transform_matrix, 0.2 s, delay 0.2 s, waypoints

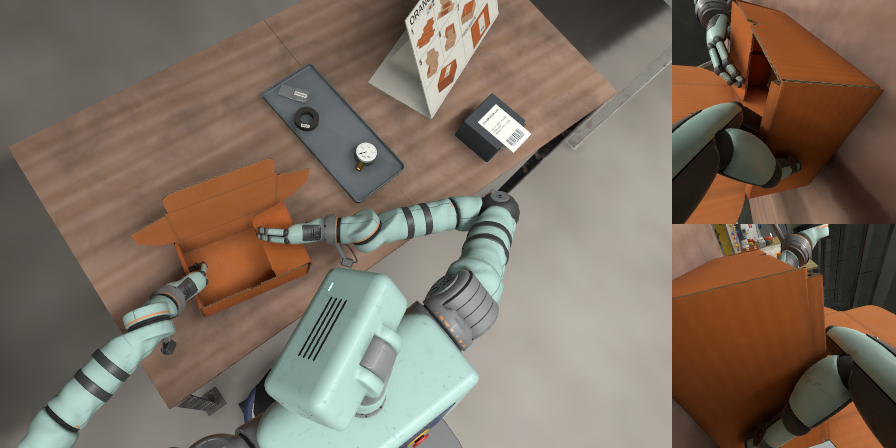R 437 -91 56, 64 32 -70, 18 82 54, 76, tips 8 -8 103, 17 83 104, 3 79 105. L 454 120 53, 54 0 -84, 0 100 0, 4, tips 13 -36 103, 17 -51 105, 3 -54 103. Base. Camera 119 131 1179, 22 -29 -93, -57 -81 12
right matrix: -0.750 0.181 0.636 0.437 0.470 0.822 0.321 -0.091 -0.464 0.540 -0.702 0.056; gripper: 0.076; thumb: 0.008 -0.008 0.103; index: 0.017 0.083 0.104; middle: 0.003 0.079 0.105
left matrix: -0.841 0.001 0.542 0.454 -0.001 1.000 -0.003 0.120 -0.542 -0.003 -0.841 0.053; gripper: 0.004; thumb: 0.013 -0.036 0.103; index: 0.017 -0.051 0.105; middle: 0.003 -0.054 0.103
base: 0.000 0.000 0.000

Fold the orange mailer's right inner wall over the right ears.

right matrix: -0.753 0.184 0.631 0.437 0.456 0.838 0.299 -0.090 -0.474 0.513 -0.716 0.050; thumb: 0.008 -0.007 0.103
left matrix: -0.840 0.001 0.542 0.454 0.000 1.000 -0.003 0.120 -0.542 -0.003 -0.840 0.053; gripper: 0.000; thumb: 0.021 -0.065 0.085; index: 0.016 -0.034 0.098; middle: 0.003 -0.044 0.098
base: 0.000 0.001 -0.001
